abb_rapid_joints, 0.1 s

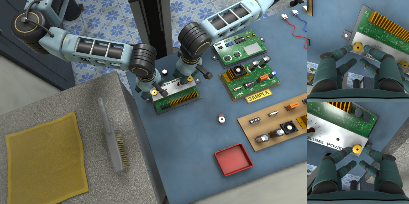R joints 87 28 -98 96 -91 85 -54, 449 -85 56, -7 -5 -100, 52 -85 0, 24, tips 19 -20 131, 19 20 131, -19 11 127, -19 -11 127. L joints 63 28 -71 102 -108 99 10, 427 63 55, -7 -4 -100, 53 -85 0, 24, tips 18 20 131, 19 -20 130, -19 -11 128, -19 12 128. Torso joints 713. Base. Camera 731 -40 660, -35 -7 -93, 19 97 -14
T_ROB_R: MoveAbsJ [87.4,28.4,-98.1,96.1,-90.6,85.0,-53.8], vmax, fine, tool0;
T_ROB_R: g_MoveTo 24.0;
T_ROB_R: Set_thumb [19.0,-19.9,131.0];
T_ROB_R: Set_index [18.6,20.3,131.0];
T_ROB_R: Set_middle [-18.6,11.2,127.5];
T_ROB_R: Set_ring [-18.6,-11.1,127.5];
T_ROB_L: MoveAbsJ [63.0,28.1,-70.7,101.8,-107.6,99.0,10.2], vmax, fine, tool0;
T_ROB_L: g_MoveTo 23.8;
T_ROB_L: Set_thumb [18.2,20.3,130.5];
T_ROB_L: Set_index [18.6,-19.7,130.4];
T_ROB_L: Set_middle [-18.6,-10.5,128.1];
T_ROB_L: Set_ring [-18.6,12.1,128.4];
Set_torso [712.9];
Set_base [0.0,0.0,0.0];

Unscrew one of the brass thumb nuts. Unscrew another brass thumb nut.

T_ROB_R: MoveAbsJ [86.2,28.4,-96.7,95.8,-89.7,83.7,-20.3], vmax, fine, tool0;
T_ROB_R: g_MoveTo 29.6;
T_ROB_R: Set_thumb [19.0,-23.3,131.1];
T_ROB_R: Set_index [18.6,22.6,131.0];
T_ROB_R: Set_middle [-18.6,20.2,130.5];
T_ROB_R: Set_ring [-18.6,-20.1,130.5];
T_ROB_L: MoveAbsJ [66.2,29.0,-74.3,101.7,-105.4,99.2,-23.1], vmax, fine, tool0;
T_ROB_L: g_MoveTo 28.7;
T_ROB_L: Set_thumb [18.2,22.3,130.5];
T_ROB_L: Set_index [18.6,-22.0,130.6];
T_ROB_L: Set_middle [-18.6,-19.9,129.7];
T_ROB_L: Set_ring [-18.6,21.1,130.4];
Set_base [0.0,-0.1,0.0];
